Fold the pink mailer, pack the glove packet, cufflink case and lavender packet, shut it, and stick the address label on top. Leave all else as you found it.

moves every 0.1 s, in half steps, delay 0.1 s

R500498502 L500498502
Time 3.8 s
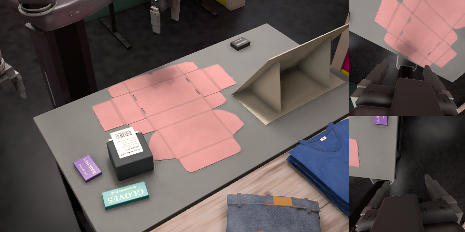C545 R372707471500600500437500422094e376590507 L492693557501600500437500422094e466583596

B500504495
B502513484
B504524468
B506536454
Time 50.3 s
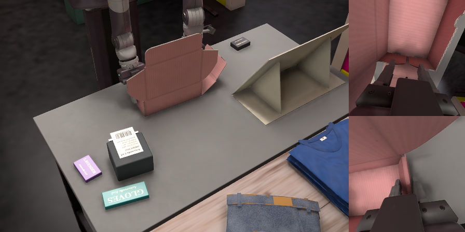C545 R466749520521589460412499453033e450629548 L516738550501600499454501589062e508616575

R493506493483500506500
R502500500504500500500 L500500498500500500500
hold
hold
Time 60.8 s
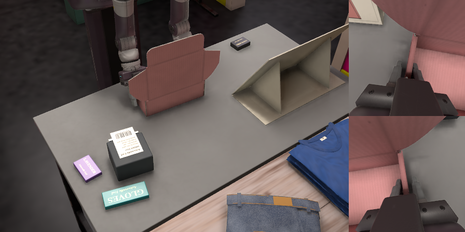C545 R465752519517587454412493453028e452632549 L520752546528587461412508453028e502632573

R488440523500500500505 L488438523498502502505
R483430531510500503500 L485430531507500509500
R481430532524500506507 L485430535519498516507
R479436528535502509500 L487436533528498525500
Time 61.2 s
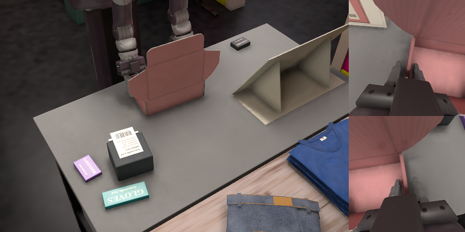C545 R463739524516589458412493453040e449616553 L517739551525589463412505454040e502616579

R472442519539504510506 L496440526532502527504
R445452489529510507500 L524432500525516516500
R415462460518514504506 L554424477516532506504
R405470443510518503500 L574426479510542501500
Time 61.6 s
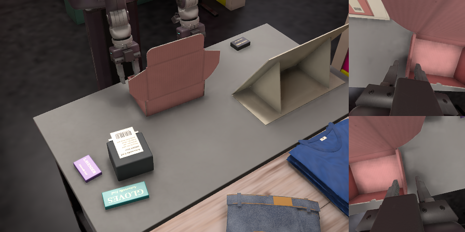C545 R454728524509597479410499457052e436604549 L520725553510597478408501461048e509600584

R406474431504518500505 L585434498510546499505
R415480422500514500500 L589454533508546499500
R422484412498512498506 L590476563508544499504
R435492403496508496500 L587490579508542499500
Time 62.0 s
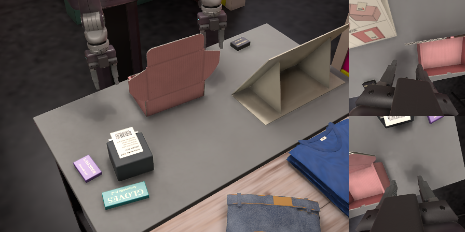C545 R438723510508598481406501466057e425601544 L536714553505598482401503490053e517595591

R444496396492502495506 L582496586508542497504
R452500391490496497500 L582500588508540497500
R458506390488494497506 L580502588508540499504
R473516387488488497500 L573510593508542499500
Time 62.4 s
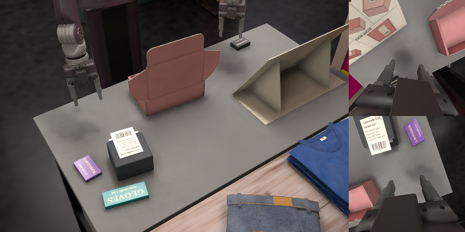C545 R425723485511596476406503467075e412610536 L557712573501599487403504524065e532595605

R487526388488484497505 L565522595508544497505
R502540394486480497500 L551542595508544497500
R514552397484476494506 L535562594510544497504
R523558402482472494500 L517576590508542497500
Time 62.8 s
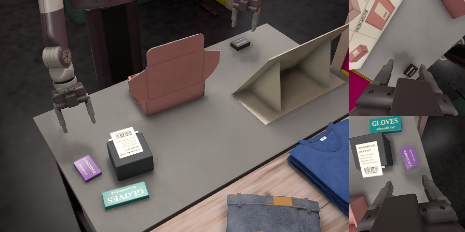C545 R424730462518594471411503455086e410629526 L569719593499600492416503554074e542602613

R525556410480474496500 L508582587508542497504
R515534445486484499500 L502584585508540497500
R506510482492494499500 L501578578508536497500
L499550552504524498500
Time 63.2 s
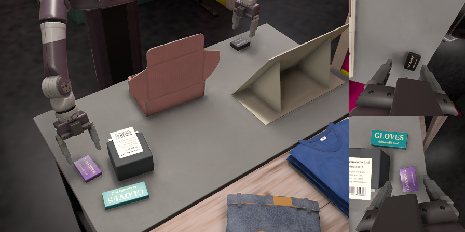C545 R428740447524591466418500442086e410645522 L571735608499600498434501575078e550612618

hold
L500502504
hold
hold
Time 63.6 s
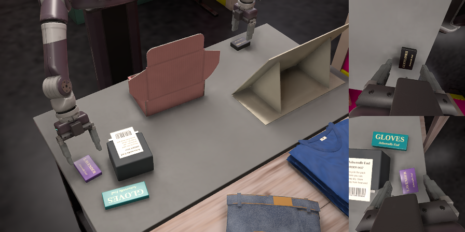C545 R428740447525590464419499442086e410645522 L571742615499600500442500581078e553617621

R498498502
L498498504
R496498502
R496498502
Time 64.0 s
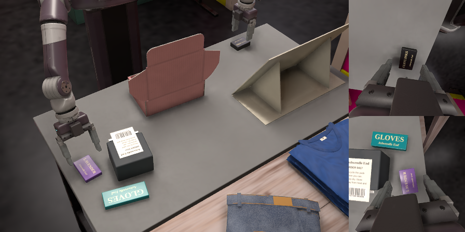C545 R428740447525590464419499442086e410645522 L571742615499600500442500581078e553617621

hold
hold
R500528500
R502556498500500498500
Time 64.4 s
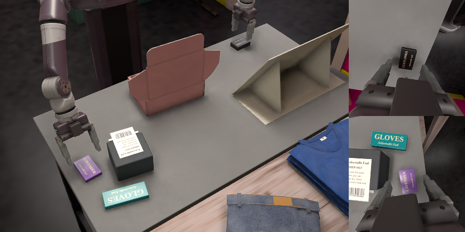C545 R428740446525590464419499442086e410648522 L571742615499600500442500581078e553617621

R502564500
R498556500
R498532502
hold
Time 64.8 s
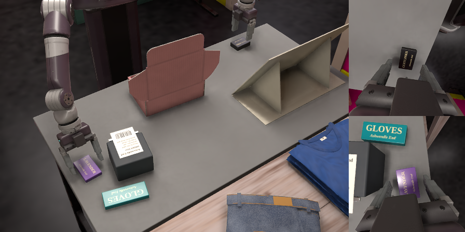C545 R428753446525590465419500441086e410660522 L571742615499600500442500581078e553617621

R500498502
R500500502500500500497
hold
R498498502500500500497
